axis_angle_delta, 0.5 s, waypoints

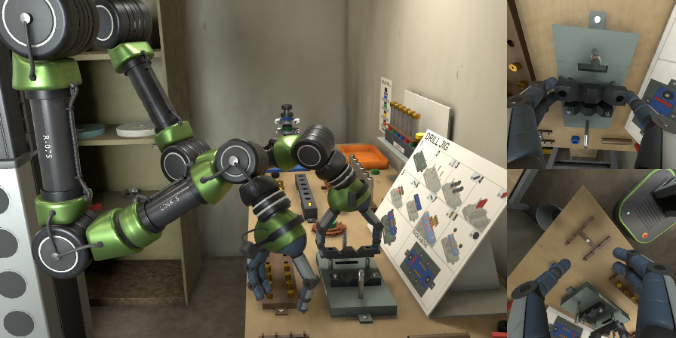R 424 -300 101, 0 0 -100, -77 64 0, 62, tips 0 -40 146, 12 39 147, -12 39 147. L 588 -78 69, 0 -10 -99, 100 -4 0, 97, tips 0 57 146, 12 -56 147, -12 -56 147. Base. Camera 372 -987 531, 2 96 -29, 100 -3 -4

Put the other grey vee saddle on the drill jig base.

right position: 0.0 0.0 0.0; rotation: -0.99 0.12 -0.04 0.1; gripper: 6.2; thumb: 0.0 0.0 0.0; middle: 0.0 0.1 0.0
left position: -0.1 -0.1 -0.9; rotation: -0.26 -0.54 0.80 0.6; gripper: 8.2; thumb: 0.0 -1.6 0.1; index: 0.0 1.4 0.1; middle: 0.0 1.4 0.1
base: 0.0 0.0 0.0
